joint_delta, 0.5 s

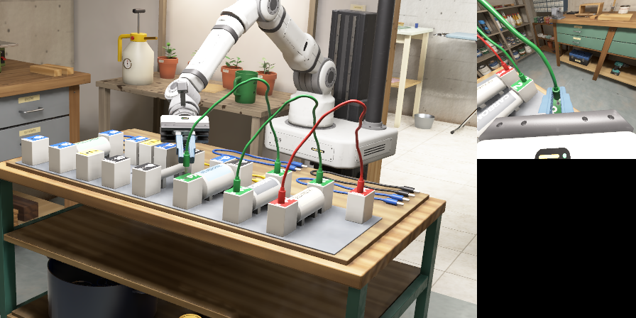R joints -4 50 82 99 40 55, 818 201 991, 59 68 -44, 76 -65 -1, 13. Torso joints 512. Base. Camera 1876 1263 1424, -73 -63 -28, -66 75 6

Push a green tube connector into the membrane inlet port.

R501506502520509481487 B500500500
